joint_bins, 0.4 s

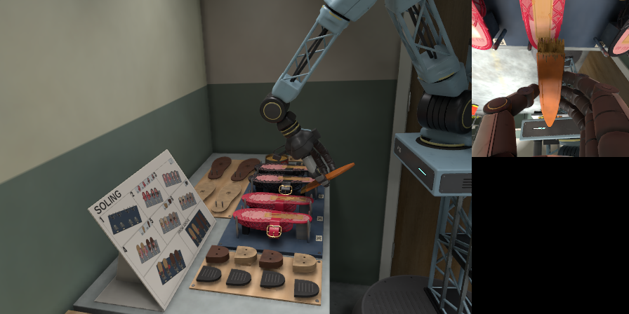R joints -37 33 -35 122 21 67 85, 445 74 150, -55 1 -84, -13 -99 7, 37, tips 0 -31 175, 30 29 178, 0 29 178, -30 29 178. Torso joints 488. Camera 593 1146 604, 12 -94 -33, -99 -10 -6

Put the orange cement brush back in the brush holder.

151 125 114 138 117 103 99 37 128 128 128 128 128 128 128 128 128 128 128 128 128
